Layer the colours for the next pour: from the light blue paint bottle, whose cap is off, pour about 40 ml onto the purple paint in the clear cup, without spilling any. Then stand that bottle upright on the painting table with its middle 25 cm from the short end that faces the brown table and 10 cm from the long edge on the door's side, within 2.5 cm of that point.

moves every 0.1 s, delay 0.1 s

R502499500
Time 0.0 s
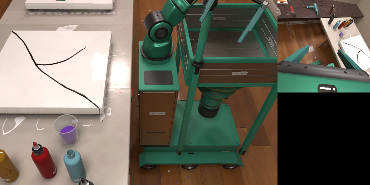C547 R568622435454577455415476547128e606603552

R502497497
R503493492499500500500
R503486483498499500500
R504478473497499499500
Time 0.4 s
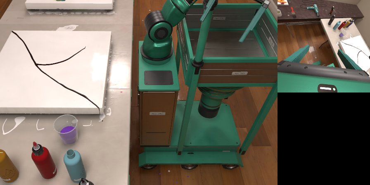C547 R569620433454576455415477547128e605602551

R501471464497498499500
R497465458496498499500
R488464456495498499500
R479466459495498498500
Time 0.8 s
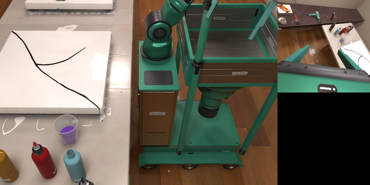C547 R568608418456575450414480547128e596595540

R468470464495497498500
R458475470495497499500
R452480477495498499500
R449485483495498499500
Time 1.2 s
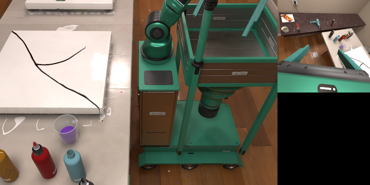C547 R553597404460573444412485545128e585589527

R446489489495498499500
R445492492496498499500
R444495495496499499500
R444499497496499500500
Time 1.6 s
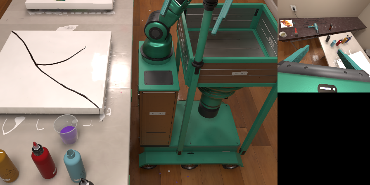C547 R530593399463570439410490543128e580588523

R446502497496499500500
R443506497497499499500
R445511496497499499500
R447516495497499500500
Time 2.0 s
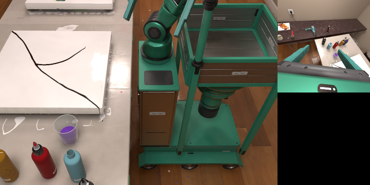C547 R504596397465568435409494542128e575587517

R452522493497499500500
R452528491497499500500
R457534491497499500500
R464540490498499500487
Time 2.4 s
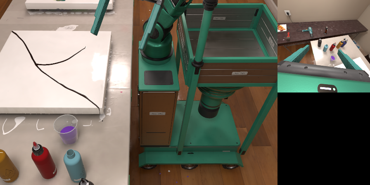C547 R486605394467566432409495541128e572587511

R469546488498500499500
R475549487498500499475
R481551487498500500500
R486553487499499500500
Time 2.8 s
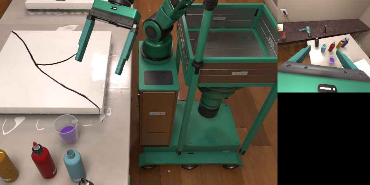C547 R473624389468564430408498540103e570589503

R491541490e484500487
R496520495499500500500e478489507
R502503500e475482521
Re472481524
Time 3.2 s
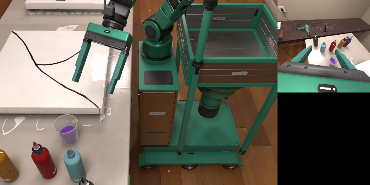C547 R469637385469563429408499539103e568590499

Re470482523
Re468483522
Re467485521
Re466486520
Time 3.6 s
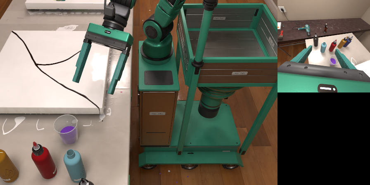C547 R470637385469563429408499539103e561583511

R503499501e466488518
R503499502e465489518
R503503501501500500487e470493511
R497520496500500500500e489502484
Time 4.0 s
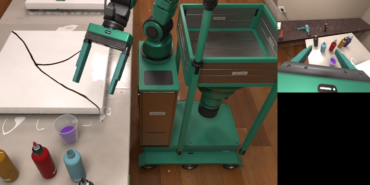C547 R470637385469563429408499539103e550578521

R491540490499500500500
R487552486
R485553485499500500500
R485552479499499500500
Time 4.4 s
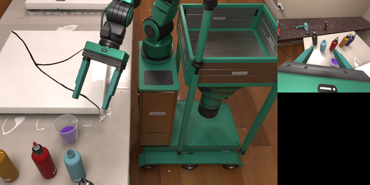C547 R465653381469563428408499539090e550580512

R485547476
R485542473e483525444
R488533475499500500500e475519458
R491521480e474513472
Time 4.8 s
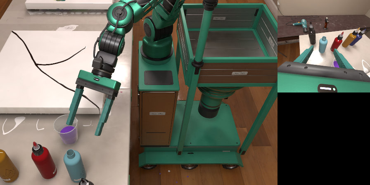C547 R459672370470562428408499538090e550589490

R496512486e479509480
R499504493
R501501498500500500500
hold
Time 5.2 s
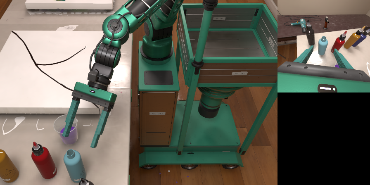C547 R457677365470562427408500539090e545592484

hold
hold
hold
R503498500
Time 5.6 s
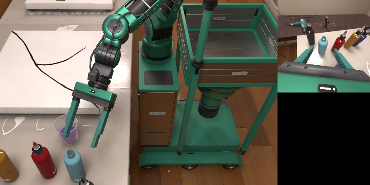C547 R457677366470562427408500539090e545592484

R503497500
R503497500
hold
hold
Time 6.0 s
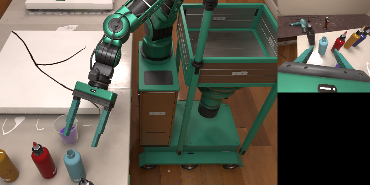C547 R457677366470562427408500538090e545592484

hold
R500504495e485505489
R498509488e481508484
R495517480e487520469
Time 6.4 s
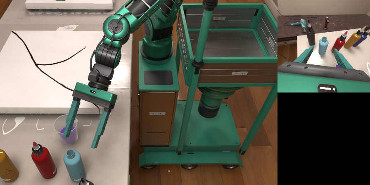C547 R457678364470562427408500538090e544592484

R494522474500500500484e491530457
R493526472e491535454
R490523473e492537455
R492520476e493537459
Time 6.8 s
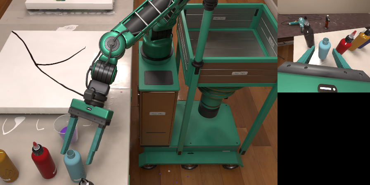C547 R453688352470562428408500539074e544604468

R494516480e492533466
R496511486e490524476
R498506491
hold
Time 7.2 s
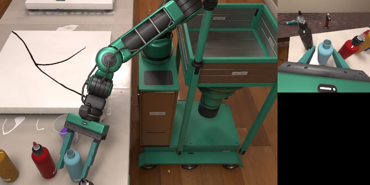C547 R451693346470562428408500539074e545612460

hold
R501499500
R501499500500500501460
R501499500500500501460
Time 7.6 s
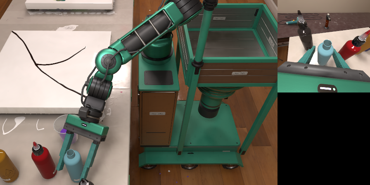C547 R451694346470562427408500538074e544613459

R501499500500500500460
hold
hold
R502499500500500500460
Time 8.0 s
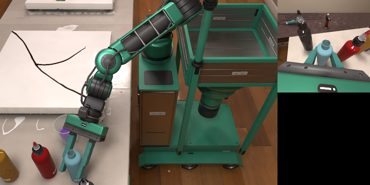C547 R451694346470562427408500538049e544613459

R502499500500500500490
R502499500500500500490
R502499500500500500490
hold
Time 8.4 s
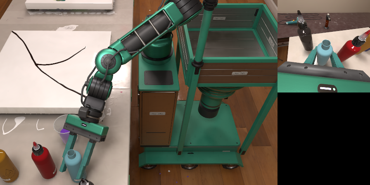C547 R451694346470562427408500538049e544613459

hold
hold
hold
R501493500
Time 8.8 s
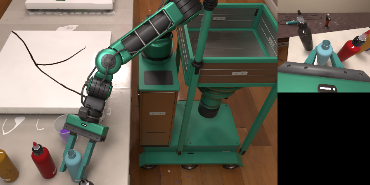C547 R451694346470562427408500539049e544613459

R501488500
R501482500498502497500
R502481501497505493500
R503481502495508489500
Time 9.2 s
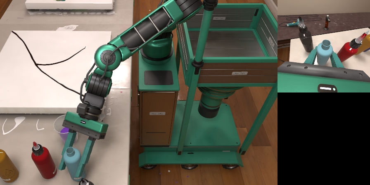C547 R451688346470562427409506541049e544610461

R504484502494509487500
R503486504494510486500
R504487507494510485500e480490509
R506489509494510484500e481489510
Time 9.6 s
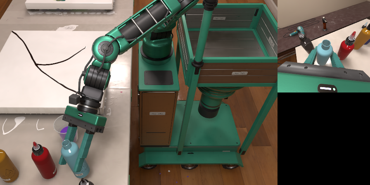C547 R452683347473561426419527552049e541605466

R506493511494510484500e483491509
R506496512495510485500e485493507
R505497513495510485500e485493507
R505498514495511484500e484493507
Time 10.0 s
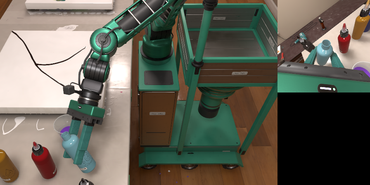C547 R453681352476562425436548560049e539600472

R504497514495510484500
R503497513495510485500
R503498514496510485500
R502498514496510484500e487499501
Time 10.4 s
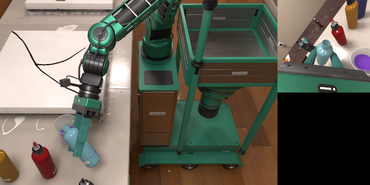C547 R454681358479562424458564564049e536596477

R500498514496510484500e489502497
R500498513496510484500
R499498514496511484500
R498498514496511484500
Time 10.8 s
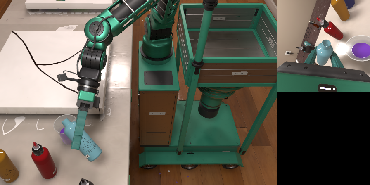C547 R453680363482562424480574565049e535595479

R497498513496510484500
R497498513496510484500
R497498511497509486500
R499497508498507490500
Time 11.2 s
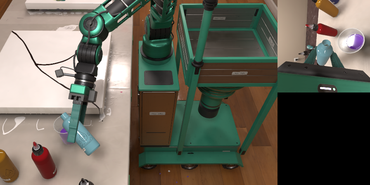C547 R451680368484562423507579562049e532592482

R499498506499504493500
R501498503499502496500
R501499501
hold
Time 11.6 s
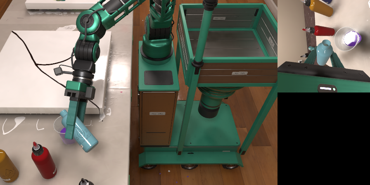C547 R451680370486562423518578560049e530591484

hold
hold
hold
hold
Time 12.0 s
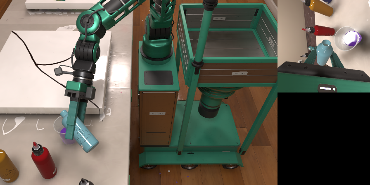C547 R451680370486562423518578560049e530591484

hold
hold
hold
hold
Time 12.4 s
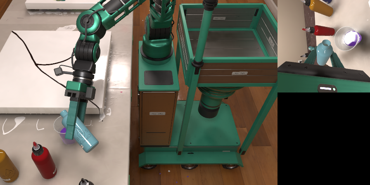C547 R451680370486562423518578560049e530591484

hold
hold
hold
hold
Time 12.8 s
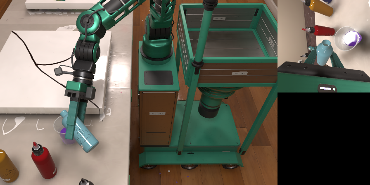C547 R451680370486562423517578560049e530591484

hold
hold
hold
hold
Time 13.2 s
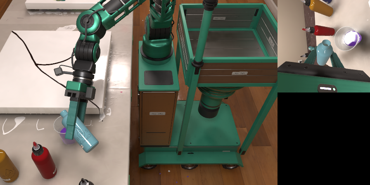C547 R451680370486562423517578560049e530591484

hold
hold
hold
hold
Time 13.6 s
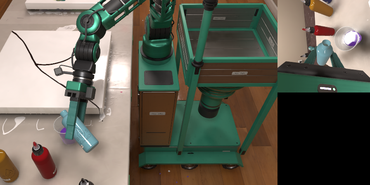C547 R451680370486562423517578560049e530591484

hold
hold
hold
hold
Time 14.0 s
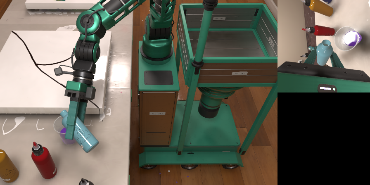C547 R451680370486562423517578560049e530591484

R501499499499502498500
R501501498498505495500
R501504496498507491500
R501505495498509488500
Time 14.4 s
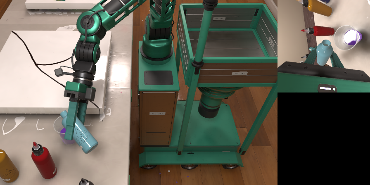C547 R451681370485562423524578558049e530591484

R500505495497510487500e492513481
R500503496497511487500e495514480
R499500496497510488500e492512483
R498498496498508489500e487508489
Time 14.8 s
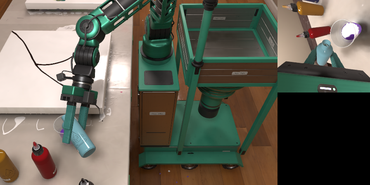C547 R450683368485562423546573550049e530594480

R499498498498506492500
R500499499499504495500
R501498499499502498500
hold
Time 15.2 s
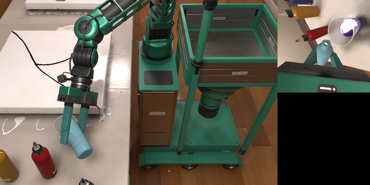C547 R449683367486562423557569545049e529595479

hold
hold
hold
hold
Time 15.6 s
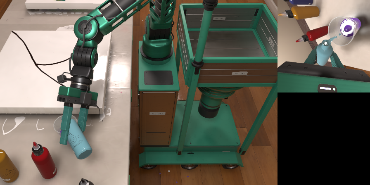C547 R449683367486562423557569545049e529595479

R501498500500501499500
R501498500499502498500
R501499500499502498500
R501499500
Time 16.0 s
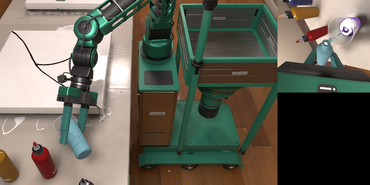C547 R449683367486561422559568543049e529595479

hold
hold
hold
hold
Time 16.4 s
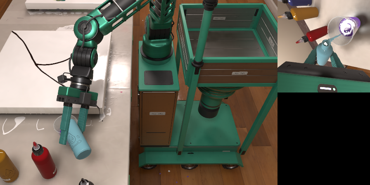C547 R449683367486562423560568543049e529595479

R501498500500501499500
R501498499500502497500
hold
R501499500
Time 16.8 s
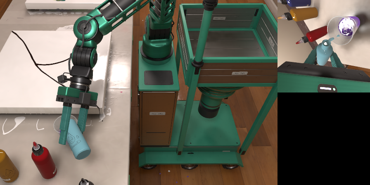C547 R448683366486562423562566542049e529595479

hold
hold
hold
hold
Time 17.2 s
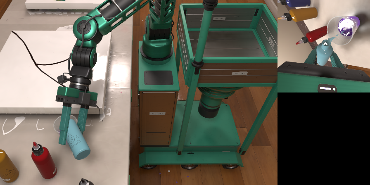C547 R448683366486562423562566542049e528595479

R501498499499501499500
R501498499499502498500
R501498500499502498500
hold
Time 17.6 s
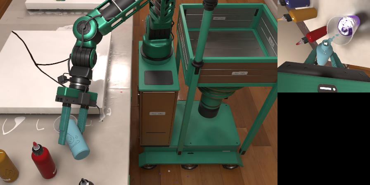C547 R448683366486562423564565540049e528595478

hold
hold
hold
R501499500
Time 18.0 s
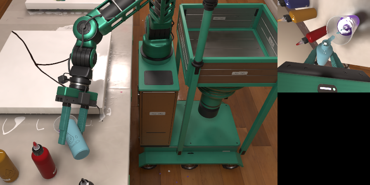C547 R448683366486562423565565540049e528595479

hold
hold
hold
hold
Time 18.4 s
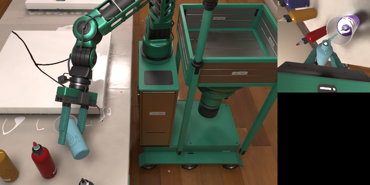C547 R448683366486562423565565540049e528595479

hold
hold
hold
hold
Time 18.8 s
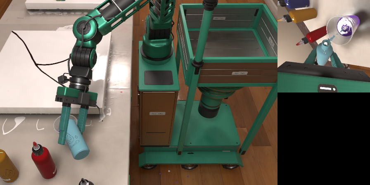C547 R448683366486562423565565540049e528595479

hold
hold
hold
hold
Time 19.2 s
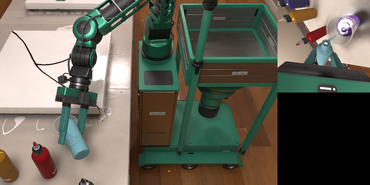C547 R448683366486562423565565540049e528595479

hold
hold
hold
Re486503497
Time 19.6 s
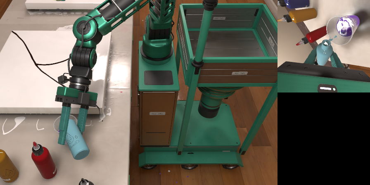C547 R448683366486562423565565540049e528595479

Re482500501
Re480499503
R502499500500499501500
R503499501501497504500
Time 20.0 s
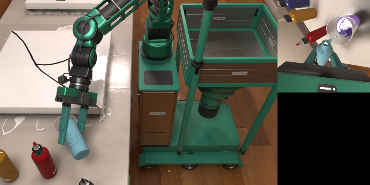C547 R448683366486561422564565540049e525593482

R505499501502495507500e500509487
R506498503502492511500e504510484
R507499504503489514500e502509487
R506498505503488515500e497506492
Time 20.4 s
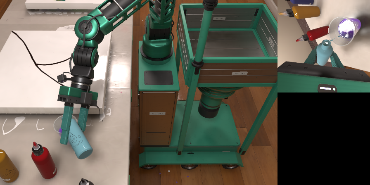C547 R449683367485562423553571547049e528594480

R505497505503488515500
R505496505503488515500
R505496505503488515500
R505496505503487515500
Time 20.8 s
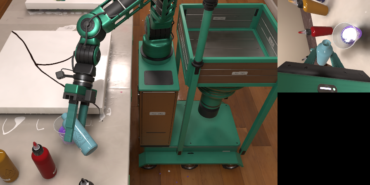C547 R451682369485562423527578557049e531593480

R504495505503488515500
R503495505503488515500
R503495505503488515500
R503496505503488515500e492504495
